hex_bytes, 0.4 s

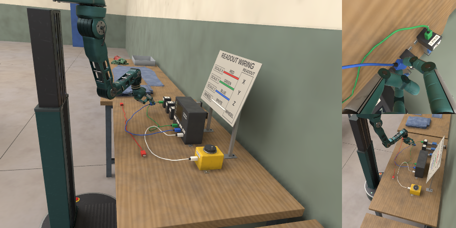R -95 543 1548, 64 68 35, 60 -73 33, 28, tips 0 29 106, 16 9 154, -17 10 154. Base. Camera 620, 3 37 93, 100 -9 0

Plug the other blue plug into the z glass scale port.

83898495A7D35FF9CFE92800800800800800800800800800800800800
